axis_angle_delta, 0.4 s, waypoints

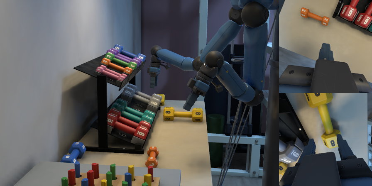R 562 -476 136, 7 0 -100, -18 -98 -1, 59. L 365 401 212, 47 9 -88, 20 -98 0, 0. Base. Camera 408 1908 587, 10 -97 -21, -99 -10 0

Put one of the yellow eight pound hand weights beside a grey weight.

right position: 0.1 0.0 0.0; rotation: -0.49 0.86 0.13 0.1
left position: 0.1 0.0 0.0; rotation: -0.21 0.97 0.12 0.1
base: 0.6 -7.7 6.4
